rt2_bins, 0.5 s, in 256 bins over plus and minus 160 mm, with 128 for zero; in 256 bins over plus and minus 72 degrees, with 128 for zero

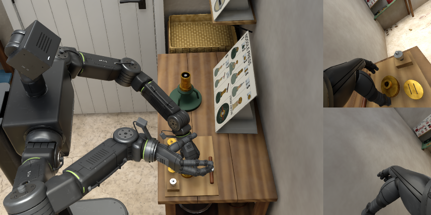R 525 -304 625, 96 27 -4, 27 -96 2, 81, tips 13 -10 103, 18 89 104, 3 90 105, -11 90 102, -24 88 86. L 533 4 74, 0 0 -100, -38 92 0, 70, tips 13 2 105, 20 -81 105, 5 -81 105, -8 -34 55, -18 -33 50. Base. Camera 410 -873 1473, 2 65 -76, 100 -8 -4

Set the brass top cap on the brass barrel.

0 128 128 128 128 128 128 0 128 128 128 128 128 128 128 128 128 128 128 128 128 128 128 128 126 110 128 128 128 32 128 128 128 128 128 128 128 128 128 128 128 128 128 128 128 128 128 128
